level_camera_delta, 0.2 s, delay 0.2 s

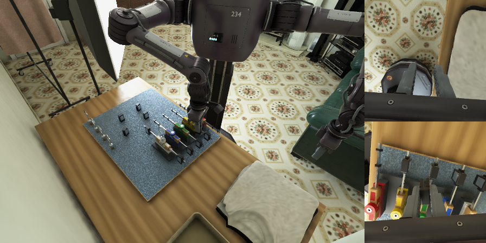R 74 637 568, 6 100 -3, -45 0 -89, 14. L 521 616 420, 0 100 0, -72 0 -70, 28. Base. Camera 1542, 0 73 69, 100 0 0

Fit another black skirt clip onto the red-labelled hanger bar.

R574513550499530497486 L500500500 B500500500
